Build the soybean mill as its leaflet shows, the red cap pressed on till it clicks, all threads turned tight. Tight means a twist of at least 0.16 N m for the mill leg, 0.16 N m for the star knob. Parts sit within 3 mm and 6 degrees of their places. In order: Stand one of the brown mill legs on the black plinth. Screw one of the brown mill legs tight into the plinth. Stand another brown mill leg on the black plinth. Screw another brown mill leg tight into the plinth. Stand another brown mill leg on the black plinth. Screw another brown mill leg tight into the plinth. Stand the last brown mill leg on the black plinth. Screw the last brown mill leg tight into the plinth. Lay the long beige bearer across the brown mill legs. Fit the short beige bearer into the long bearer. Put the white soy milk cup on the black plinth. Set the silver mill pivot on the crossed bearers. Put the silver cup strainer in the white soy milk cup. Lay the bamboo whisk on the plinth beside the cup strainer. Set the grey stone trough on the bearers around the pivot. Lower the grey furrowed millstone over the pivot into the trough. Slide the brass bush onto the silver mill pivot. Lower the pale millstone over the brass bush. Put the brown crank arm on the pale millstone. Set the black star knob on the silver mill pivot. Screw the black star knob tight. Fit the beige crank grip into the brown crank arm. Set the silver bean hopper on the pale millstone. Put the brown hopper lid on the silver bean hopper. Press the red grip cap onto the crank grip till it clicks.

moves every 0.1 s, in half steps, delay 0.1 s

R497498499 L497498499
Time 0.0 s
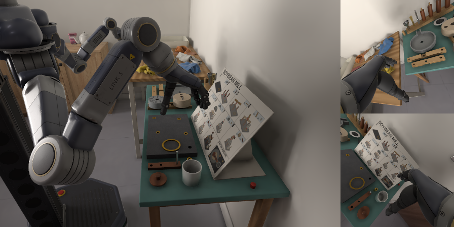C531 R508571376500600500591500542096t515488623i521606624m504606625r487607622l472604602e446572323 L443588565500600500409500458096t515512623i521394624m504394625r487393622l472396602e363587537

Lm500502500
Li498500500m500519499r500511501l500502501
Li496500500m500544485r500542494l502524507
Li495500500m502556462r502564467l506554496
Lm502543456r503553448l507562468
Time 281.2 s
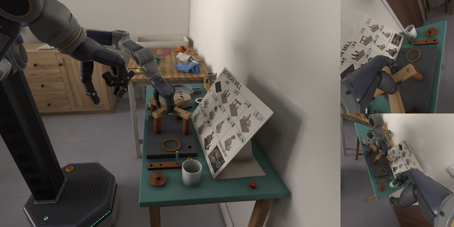C531 R463551356500600500570500571040t515519625i524574626m506575626r490540566l479539559e388548336 L492609441502600502424500565034t515477624i524429625m507429625r490457556l478459551e434553527

Lr500500504l500501503
Ll500500502
Lr500500502l500500502
R499500503t500497500i499503500m500503500 L498494501r500500502
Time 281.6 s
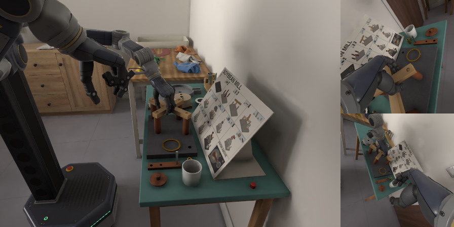C531 R463551356500600500570500571040t515519625i524574626m506575626r490540566l479539559e388548336 L492609442502600502424500565040t515480624i524426625m507426625r490459562l478460556e434553527

R511514506500504500500t500488500i499512500m500512500 L498478501r500500502
R526530510500510500500t500480500i500520500m500520500 L495456504500502500500r500500502l501500501
R544548516500516500500 L486438523500504500500l501500501e500466524
R559562520500520500500t500489499 L476426545500506500500r500501501
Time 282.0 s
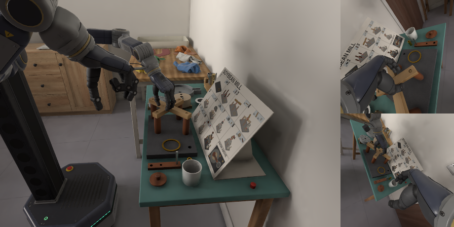C531 R467556357500600500574500568069t515505625i524589626m506589626r490540566l479539559e389550337 L492603442502600502425500566040t515481624i524426625m507426625r490459565l478460558e434551528

R569574522500524500500 L463426569500508500500r500501501
R576582524499526498500e530534518 L453430586498510501500l500500501
R578586525499526498500e530532519 L450434596499510503500
R580586524499528498500e536532523 L449438597501510502500
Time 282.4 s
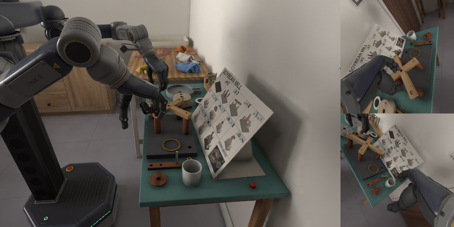C531 R481571361499600500583501555081t515499624i524595626m506595626r490540566l479539559e395557340 L485589455503600501428501569040t515481624i524426625m507426625r490460566l479461559e430544544

R580586524499528498500e541532528 L447440598501512502500
R579586522499526498500e545530533 L447440598499512503500
R578588523499526498500e547528536 L447440598499512503500
R575588522499526498500e546524539 L448442599499512503500
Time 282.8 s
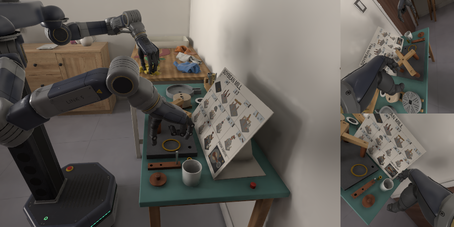C531 R502593366499600500594501535081t515498624i524595626m506595626r490540566l479539559e404563346 L472574479502600501435501576040t515481624i524426625m507426625r490460566l478461560e418540563

R565582519499524498500e541522539 L448442599499512503500
R551572517498518496500e535520535 L446442600499512503500
R535560511498512496500 L445442598501512502500
R522546506499508498500 L448442595501512502500
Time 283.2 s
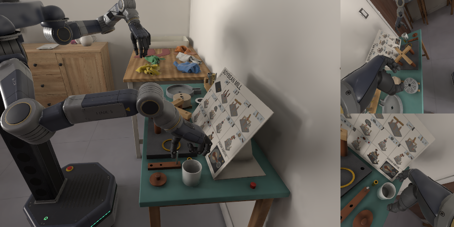C531 R515610371500600500598500521081t515498624i524595626m506595626r490540566l479539559e413568354 L461562501501600500442501581040t515481624i524426625m507426625r490460566l479461560e402540576

R510534502e510508513 L457450580499512503500e452496525
R503522501499502498500e503508507 L465462564499508503500
R500512500 L475474544501506502500
R500506500 L485482526
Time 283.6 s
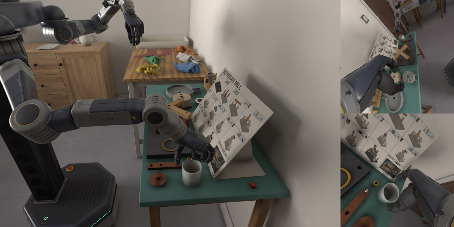C531 R517617371500600500598500518081t515498624i524595626m506595626r490540566l479539559e415571357 L452552517501600500447501585040t515481624i524426625m507426625r490460566l479461560e390539583

L493490514
R497500499
hold
hold
hold
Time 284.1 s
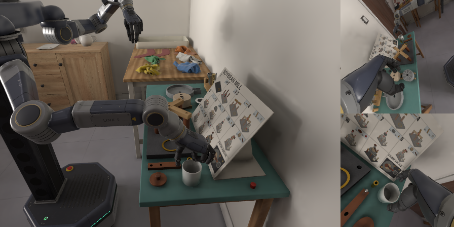C531 R518618371500600500598500518081t515498624i524595626m506595626r490540566l479539559e415571357 L451550519500600500448500586040t515481624i524426625m507426625r490460566l479461560e388539583

hold
L497500499
hold
L497500499
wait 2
R498508501
R498518501
R498528501
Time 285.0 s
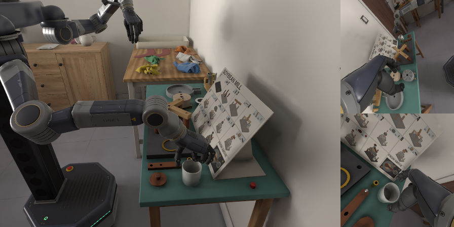C531 R518619371500600500598500518081t515498624i524595626m506595626r490540566l479539559e415572357 L451550519500600500448500586040t515481624i524426625m507426625r490460566l479461560e388539583

R498530501
R498526501
R497518499
R498508501
